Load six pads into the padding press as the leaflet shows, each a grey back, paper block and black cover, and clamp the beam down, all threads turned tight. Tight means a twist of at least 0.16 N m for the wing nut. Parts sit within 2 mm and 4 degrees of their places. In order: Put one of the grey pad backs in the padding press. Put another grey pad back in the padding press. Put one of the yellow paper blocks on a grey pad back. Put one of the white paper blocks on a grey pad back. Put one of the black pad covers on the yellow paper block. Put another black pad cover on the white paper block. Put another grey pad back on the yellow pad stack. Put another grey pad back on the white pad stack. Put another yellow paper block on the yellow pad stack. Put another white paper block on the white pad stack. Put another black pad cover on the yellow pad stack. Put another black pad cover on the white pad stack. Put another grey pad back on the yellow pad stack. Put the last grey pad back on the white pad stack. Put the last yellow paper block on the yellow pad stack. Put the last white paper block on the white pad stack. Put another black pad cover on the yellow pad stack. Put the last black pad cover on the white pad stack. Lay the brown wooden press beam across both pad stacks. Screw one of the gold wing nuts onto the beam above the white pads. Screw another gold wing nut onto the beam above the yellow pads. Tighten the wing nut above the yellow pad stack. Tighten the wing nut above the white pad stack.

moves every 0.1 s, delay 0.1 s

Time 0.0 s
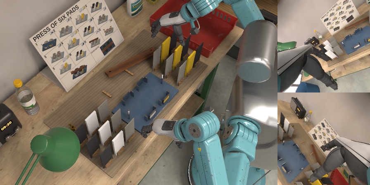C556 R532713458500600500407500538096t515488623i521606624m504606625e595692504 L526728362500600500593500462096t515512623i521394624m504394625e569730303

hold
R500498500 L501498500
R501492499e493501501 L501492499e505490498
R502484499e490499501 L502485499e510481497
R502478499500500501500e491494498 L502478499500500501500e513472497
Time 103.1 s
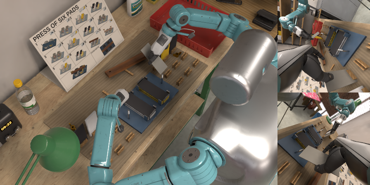C556 R521759471482597514440500420033t515513625i515579625m506544567e606737500 L479763416458585532440500420039t515490624i515417625m507456574e481741315

R497505481489500486500 L496517492512500515500
R497505481489500486500 L497517492512500514500
R497507481488500486500 L497517492512500514500
R496512480488500486500 L497517492512500514500
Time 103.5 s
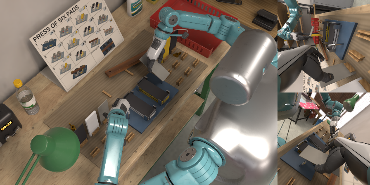C556 R521761462503600498440500420033t516514624i515580625m506544567e596738497 L477769413441567545440500420039t515490624i515417625m507456574e486744303

R495519481488500486500 L497517492511500514500
R494528482489500488500 L497515493510500512500
R493534485490501490500 L498512495508500510500
R494529489492501493500 L499507497504500506500
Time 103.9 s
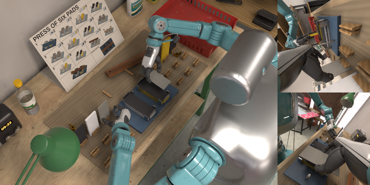C556 R520769453524595481440499420033t516514624i515580625m506544567e589742492 L475775410430547554440500420039t515490624i515417625m507456574e494749295

R496520493495500496500
R498509497498500498500
R499503499
hold
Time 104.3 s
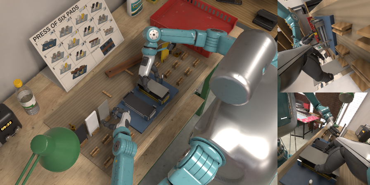C556 R519777449531591474439498421033t516514624i515580625m506544567e586747488 L475777410427541555440500420039t515490624i515417625m507456574e497751293

hold
hold
Le506508500
Le512516500
Le515520501
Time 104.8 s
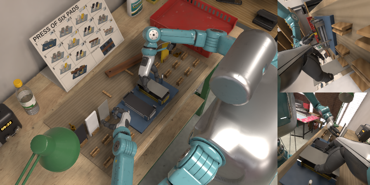C556 R519777449531591474439498421033t516514624i515580625m506544567e586747488 L475777410427541555439500420039t515490624i515417625m507456574e497752293

Le516521502
Le517521503
hold
Le506507501
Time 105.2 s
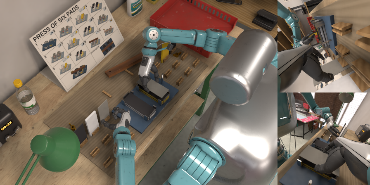C556 R519778449531591474439498421033t516514624i515580625m506544567e586747488 L475777410428541555439500420039t515490624i515417625m507456574e504761294

hold
hold
hold
R501503500501500501500 L496502503
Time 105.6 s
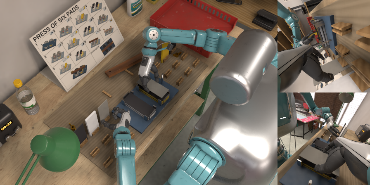C556 R519778449531591474439498421033t516514624i515580625m506544567e586747488 L475777410427541555440500420039t515490624i515417625m507456574e505762295

R502507499501501502500 L493503506500501499500
R501511500501501502500 L491503508
R500513500 L490503508501501499500
R500512500 L491502507
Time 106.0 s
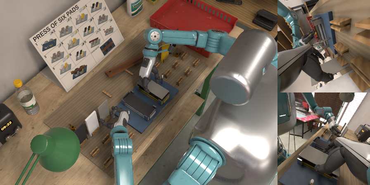C556 R519780449529592474438498421033t516514624i515580625m506544567e587748488 L472778412428542556439500421039t515490624i515417625m507456574e503762297

R500510500 L492501506
R500506500 L496500504
hold
hold
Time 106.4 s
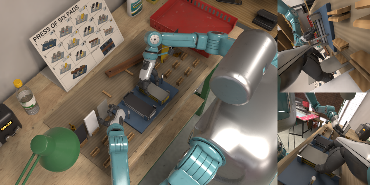C556 R519784449529592475438498421033t516514624i515580625m506544567e588750488 L469778414429542556438501421038t516490624i515417625m507456574e501762299

Rt500504500i500496500 Lt499498500i500503500
Rt500501500i500499500 Lt499496500i500505500
Rt500499500i500501500 Lt500496500i500505500
Rt500499500i500501500 Lt500496500i500505500
Rt500498500i500502500 Lt500497500i500503500
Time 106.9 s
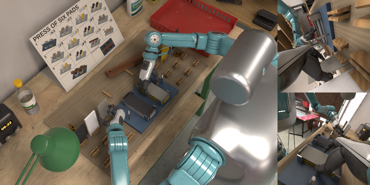C556 R519784449529592475438498421034t516513624i515580625m506544567e588750488 L469778414429542556438501421035t515488624i515420625m507456574e501762299

Rt500497500i500502500 Lt501496500i501504500m500500497
Rt500498500i500502500 Lt501495500i501505500
Rm500500503 Lt500495500m500500497
Rm500500505 Lm500500497
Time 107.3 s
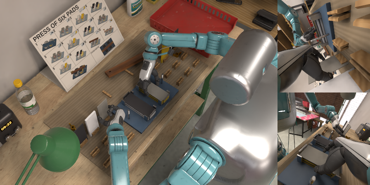C556 R519784449529592475438498421038t516510624i515583625m506544567e588750488 L469778414429542556438501421034t515487625i515421626m507456571e501762299

Rm500500505
Rm500500504 Lm500500497
hold
hold
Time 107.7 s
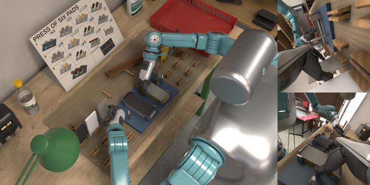C556 R519784449529592475438498421038t516510624i515583625m506543573e588750488 L469778414429542556438501421034t515487625i515421626m507456568e501762299

R500492500 L500493500
R501482501 L500485500499500500500
R502468504501500501500 L501476501498500498500
R504457509503499503500e501478512 L502472502496500496500
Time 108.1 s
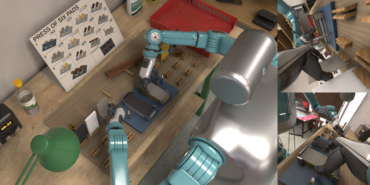C556 R519779450529592475438498421038t516510624i515583625m506543574e588748488 L469774414429542556438501421034t515487625i515421626m507456567e500761299

R508457518507499506500 L503476504493500492500
R512465525510499509500 L505483505490500488500
R514479527511499511500 L506486506488500486500
R514490526512500513500 L506487506488500485500
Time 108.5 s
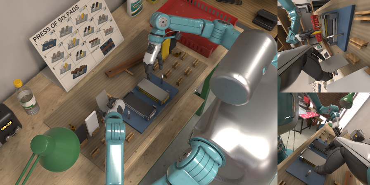C556 R522763459518597486440500420038t516510624i515583625m506543574e591740494 L471765416436557551439501421034t515487625i515421626m507456567e493756304

R514496525512500514500 L505488506488500485500
R515497525512500514500 L505487507488500486500
R515497525512500514500 L506487507487500486500
R515498525512500514500 L507489506487499486500
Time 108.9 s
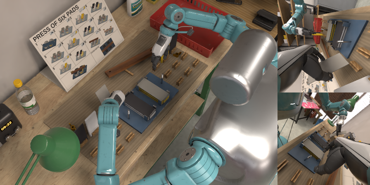C556 R527761470497600503439500420038t516510624i515583625m506543574e604738499 L474761418451578539439501421034t515487625i515421626m507456567e486752316

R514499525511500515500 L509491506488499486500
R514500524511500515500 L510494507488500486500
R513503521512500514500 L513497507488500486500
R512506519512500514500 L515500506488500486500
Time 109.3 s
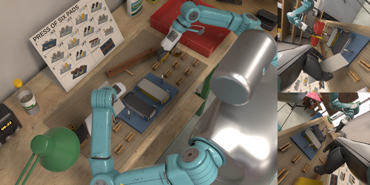C556 R532761481475595518439499421038t516510624i515583625m506543574e620738502 L478758420469592524439500421034t515487625i515421626m507456567e481747328

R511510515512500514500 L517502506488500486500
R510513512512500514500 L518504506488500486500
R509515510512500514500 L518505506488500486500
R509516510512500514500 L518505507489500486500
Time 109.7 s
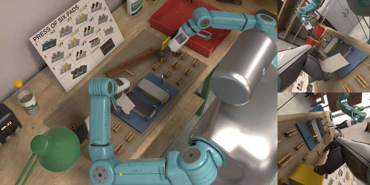C556 R535765488456583534439500421038t516510624i515583625m506543574e636737500 L487760422489599508439500421034t515487625i515421626m507456567e480745339

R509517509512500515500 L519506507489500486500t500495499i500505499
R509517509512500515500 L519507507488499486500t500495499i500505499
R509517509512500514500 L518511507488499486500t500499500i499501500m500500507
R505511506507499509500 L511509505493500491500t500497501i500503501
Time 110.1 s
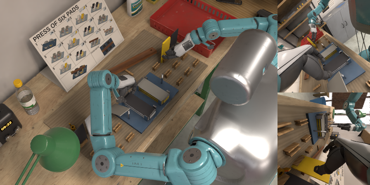C556 R538771493440565546439500421038t516510624i515583625m506543574e650734497 L495762425511599491440500420024t515481624i516428625m507456567e482746348

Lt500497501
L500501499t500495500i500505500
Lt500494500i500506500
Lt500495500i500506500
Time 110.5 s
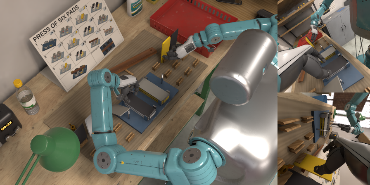C556 R539773494436559548440500420038t516510624i515583625m506543574e653733496 L497764426517598488440500420018t515477625i515431626m507456574e483747351

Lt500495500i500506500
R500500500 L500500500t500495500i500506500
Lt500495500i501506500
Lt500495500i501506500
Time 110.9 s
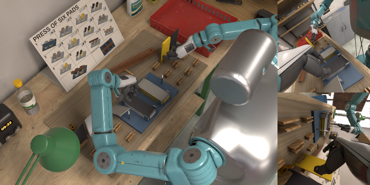C556 R539773494436560548440500420038t516510624i515583625m506543574e653733496 L498764426516598488440500420008t515471625i516439626m507456574e483747351

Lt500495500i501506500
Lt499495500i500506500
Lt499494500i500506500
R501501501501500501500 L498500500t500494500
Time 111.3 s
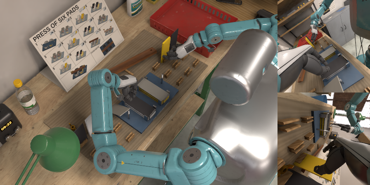C556 R539773494436560548440500420038t516510624i515583625m506543574e653733496 L498764426516598488440500420000t515465625i516446626m507456574e483747351

R502505503503500504500 L494499499499502498500t500494499
R504508504506500506500 L487500498497504496500t500497499i500502499
R505509504507500507500 L477507498495507494500t501495498i501504498m500500498
R504508503506500507500 L470514497494508493500t501496499i501503499
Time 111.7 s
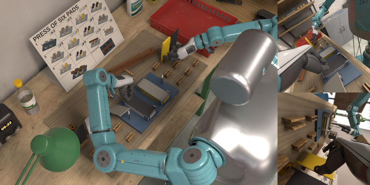C556 R540775496432553551440500420038t516510624i515583625m506543574e655733495 L494764425520597484436501423000t515462625i517450625m507456574e482746352

R502505502 L469521497494508493500t500505500i499490502m500500499
L473524497495507495500t500520501i498475503m500500501
L482520498497505497500t501523500i498469501m500500502
L490512499498502499500t500522499i498473499
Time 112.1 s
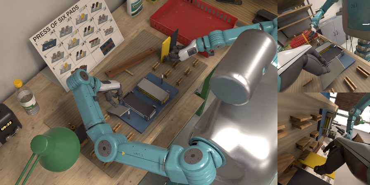C556 R540776496430547553440500420038t516510624i515583625m506543574e657734494 L482773423527593475429502430011t515473626i516438628m507456573e483742359

L496506499499501500500i499481497
Li500492498
Lt500503500
hold
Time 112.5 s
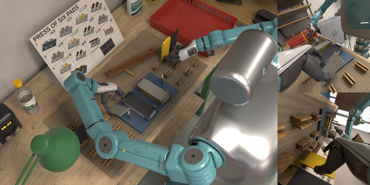C556 R540776496430547553440500420038t516510624i515583625m506543574e657734494 L480775422528592473427502431039t515490624i515415626m507456574e484741362

hold
L500502500
L500504500
L501508500
L501512501
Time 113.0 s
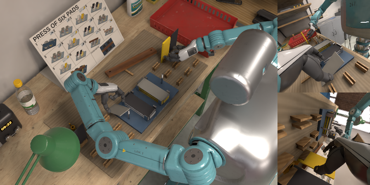C556 R540776496430547553440500420038t516510624i515583625m506543574e657734494 L480776422527592474428502431040t515491625i515416625m507456574e484741362

L502513500
L502511499
L502509498
L502507498
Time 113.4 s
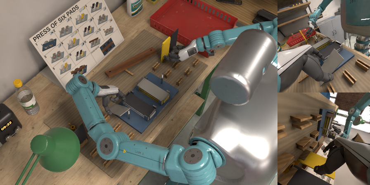C556 R540776496430547553440500420038t516510624i515583625m506543574e657734494 L481781422527592473428502431040t515491625i515416625m507456574e485743361

hold
L500501499
Lt500499500i500501500
Lt500495500i500505500
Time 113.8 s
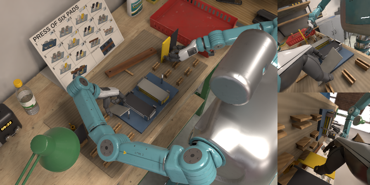C556 R540776496430547553440500420038t516510624i515583625m506543574e657734494 L482783421527592474428502431040t515491625i515416625m507456574e485745360

hold
Lt500496500i500505500
Lt500501500i500501500
Lt500497500i500504500m500500499
Lt501495500i501505500m500500497
hold
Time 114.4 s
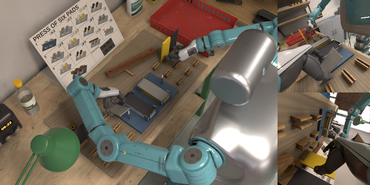C556 R540776496430547553440500420038t516510624i515583625m506543574e657734494 L482783421527592474428502431035t515488625i515421625m507456574e485745360

Lt500494499i500505499m500500497
Lm500500497
Li500505500m500500497
Lm500500497
hold
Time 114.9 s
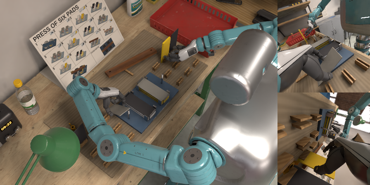C556 R540776496430547553440500420038t516510624i515583625m506543574e657734494 L482783421527592474428502431034t515487624i515421625m507456569e485745360

L500497501
L499493501
L500486501501499501500
L501480500502499502500
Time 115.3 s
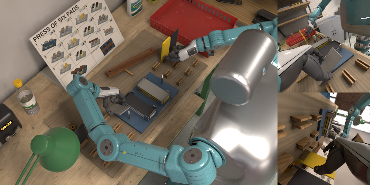C556 R540776496430547553440500420038t516510624i515583625m506543574e657734494 L481781422527592474428502431033t515487624i515421626m507456567e485744361

L504481500505498505500
L508486499508498508500
L511490498510497510500
L511491498511497510500
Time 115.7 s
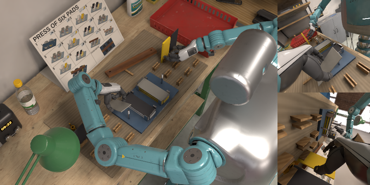C556 R540776496430547553440500420038t516510624i515583625m506543574e657734494 L483774422521596480429501429033t515487624i515421626m507456567e483745355

L511492498511497510500
L511492498511497510500e497505477
L513492498510497510500
L516494499510497510500
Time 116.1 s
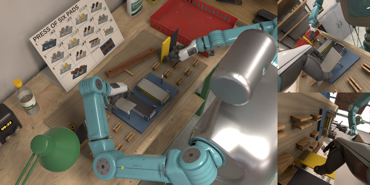C556 R540776496430547553440500420038t516510624i515583625m506543574e657734494 L487771422505600496432500426033t515487624i515421626m507456567e482748345

L522496502510497510500
L528499506510496510500
L531503507509496509500
L530506507508497509500
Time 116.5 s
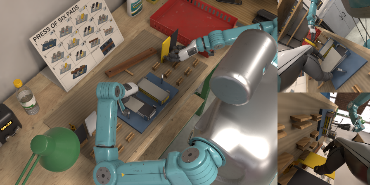C556 R540776496430547553440500420038t516510624i515583625m506543574e657734494 L495769424488599510436500423033t515487624i515421626m507456567e483751339

L524511507507498507500
L516518506505499504500
L508519504503499502500
L504514502501500502500
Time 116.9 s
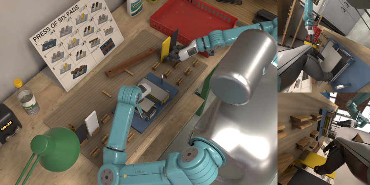C556 R541776496430547553440500420038t516510624i515583625m506543574e657734494 L505773427478596518439501421033t515487624i515421626m507456567e486757338

L502508501
hold
hold
hold
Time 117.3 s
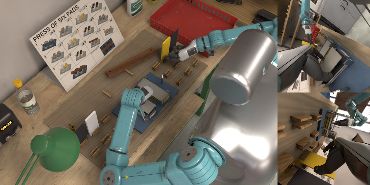C556 R540776496430547553440500420038t516510624i515583625m506543574e657734494 L506777428476595519439500421033t515487624i515421626m507456567e488759337

R498502503 L499503500503500500500
R495504507499499500500 L499507500504500501500
R492505509 L499511500503500501500t501496500
R491504509499499500500 L499512500
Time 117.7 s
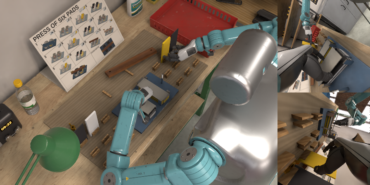C556 R539777497429548552440500420038t516510624i515583625m506543574e656733494 L506779428475594522439503421033t515487624i515421626m507456567e489760335

R491502507 L500512500
R493499506 L500510500
R496500503 L500506499
Rt499500500
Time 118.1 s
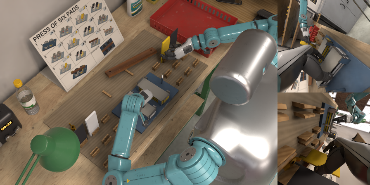C556 R536778501429548551441499419038t516510624i515583625m506543574e652734496 L506784428475594523439503421034t515487624i515421626m507456567e490762334

L500500500
Rt499503500i500497500 Lt500496500i500504500
Rt500505500i500495500 Lt500499500i500501500
Ri500495500 Lt500501500i500499500
Rt501500500i500495500 Lt500502500i500499500
